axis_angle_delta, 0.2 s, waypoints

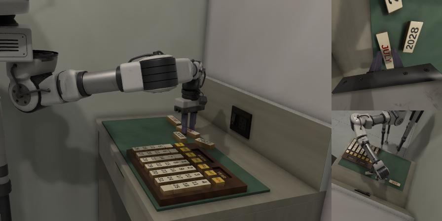R 763 78 31, 0 0 -100, -95 -30 0, 27. Camera 240 -971 437, 36 89 -28, 93 -36 5

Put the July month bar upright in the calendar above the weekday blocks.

position: 0.0 0.0 0.0; gripper: 1.7
